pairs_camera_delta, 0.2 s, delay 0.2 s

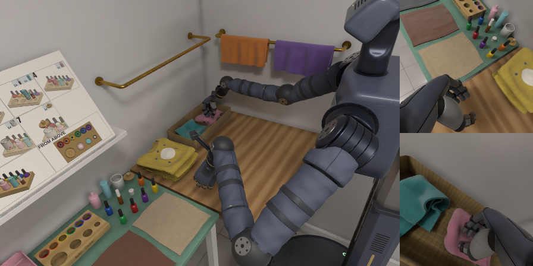R 57 -97 1543, 8 88 48, -82 -21 53, 15, tips 15 32 124, 20 62 125, 4 62 126, -12 63 122, -28 64 109. L 20 147 1051, 12 13 98, 57 -82 4, 32, tips 15 -23 124, 21 -70 125, 4 -70 125, -13 -70 122, -28 -73 109. Base. Camera 858, -8 -81 -58

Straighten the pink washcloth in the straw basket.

R: position x=-2 y=-10 z=-6 rotation rx=-0.3 ry=+0.2 rz=-0.2 grip=+1 thumb thumb_x=+0 thumb_y=+0 thumb_z=+0 index index_x=+1 index_y=+0 index_z=+0 middle middle_x=+0 middle_y=+0 middle_z=+0 ring ring_x=-1 ring_y=-1 ring_z=+0 little little_x=+0 little_y=+0 little_z=+0 | L: position x=+0 y=+0 z=+0 thumb thumb_x=+0 thumb_y=+0 thumb_z=+0 index index_x=+0 index_y=+0 index_z=+0 middle middle_x=+0 middle_y=+0 middle_z=+0 little little_x=+0 little_y=+0 little_z=+0 | base forward=+0 left=+0 turn_left=+0.0
